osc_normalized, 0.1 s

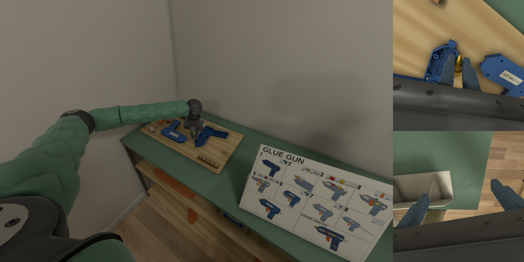R 645 -560 1168, 0 0 -100, 0 -100 0, 110. L 742 261 881, 0 0 -100, -7 100 0, 14. Base. Head 20 40. Camera 142 27 1479, 71 26 -65, 34 -94 0

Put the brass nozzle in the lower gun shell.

[0.000, 0.000, 0.000, 0.000, 0.000, 0.000, -1.00, -0.012, -0.030, -0.011, 0.004, -0.001, -0.094, 0.82, 0.000, 0.000, 0.000, 0.000, 0.000]
